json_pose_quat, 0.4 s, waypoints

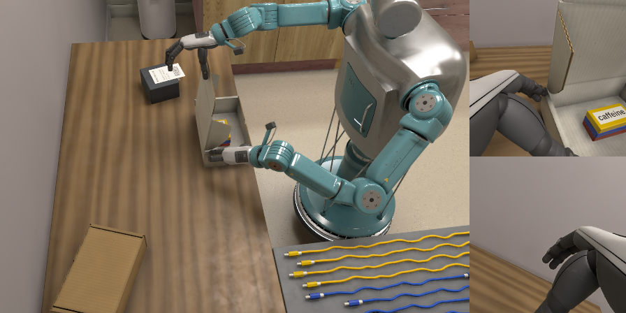R 734 -102 1077, 46 14 -88, 87 -28 41, 93, tips 11 -28 115, 21 79 125, 4 80 126. L 628 64 861, -9 -68 -73, -99 10 3, 96, tips 20 13 122, 21 -106 124, 4 -107 125. Base. Camera 948 870 1940, -24 -57 -79, -95 32 6
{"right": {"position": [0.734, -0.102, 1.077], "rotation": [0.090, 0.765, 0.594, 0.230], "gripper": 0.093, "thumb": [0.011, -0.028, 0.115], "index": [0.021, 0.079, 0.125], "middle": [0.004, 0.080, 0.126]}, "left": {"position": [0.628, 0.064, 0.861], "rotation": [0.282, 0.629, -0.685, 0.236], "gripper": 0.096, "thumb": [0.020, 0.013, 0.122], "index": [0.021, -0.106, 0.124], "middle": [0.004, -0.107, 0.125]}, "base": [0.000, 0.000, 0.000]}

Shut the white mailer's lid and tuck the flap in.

{"right": {"position": [0.664, -0.092, 1.051], "rotation": [0.071, 0.767, 0.601, 0.214], "gripper": 0.096, "thumb": [0.009, -0.033, 0.112], "middle": [0.004, 0.079, 0.126]}, "left": {"position": [0.626, 0.064, 0.843], "rotation": [0.280, 0.628, -0.691, 0.224], "gripper": 0.085, "thumb": [0.003, 0.006, 0.122], "index": [0.019, -0.099, 0.126]}}
